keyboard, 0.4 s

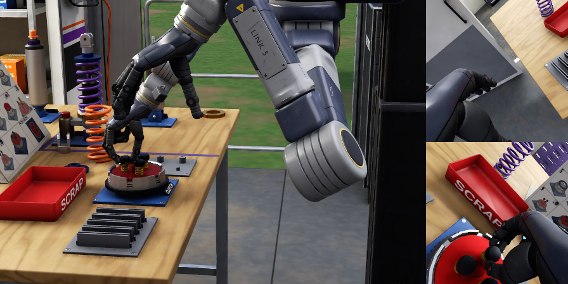R -212 515 1596, 0 100 1, -100 0 -9, 20, tips 15 30 124, 23 65 125, 6 64 125, -10 40 66, -21 39 59. L -86 275 1088, 0 100 0, 99 0 -15, 96, tips 15 12 123, 21 -106 124, 4 -106 125, -13 -107 122, -28 -104 102. Base. Camera 603, 0 29 96, 100 1 0

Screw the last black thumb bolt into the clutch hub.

R> a1 r1 s1 e44 x18 thumb 1 12 -4 index 0 -7 -2 middle -1 -6 -3 ring 0 0 -4 little 0 1 -3
